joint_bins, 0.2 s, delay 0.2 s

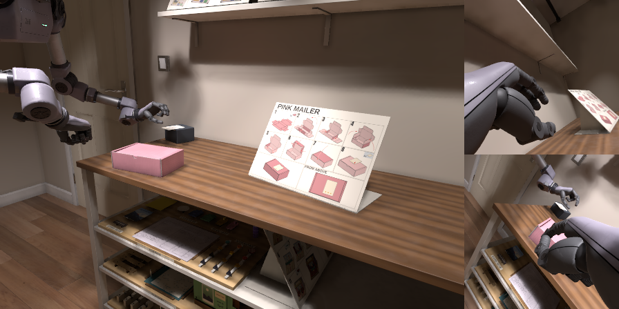R joints -36 44 130 77 -57 -63, 240 -240 938, 5 21 -98, 25 94 21, 0, tips 33 78 95, 26 110 121, 5 40 64, -11 38 59, -27 36 55. L joints -10 25 82 156 -43 -113, 470 228 959, 69 -61 -39, -51 -3 -86, 29, tips 15 -25 125, 22 -69 125, 5 -69 125, -11 -40 66, -27 -38 59. Torso joints 673. Base. Camera 591 -1226 1217, 13 95 -29, 99 -13 2

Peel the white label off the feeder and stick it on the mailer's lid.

128 128 128 128 128 128 0 128 128 128 128 128 128 128 128 128 128 128 128 128 128 128 128 128 128 128 128 128 77 128 128 128 128 128 128 128 128 128 128 128 128 128 128 128 128 134 119 138
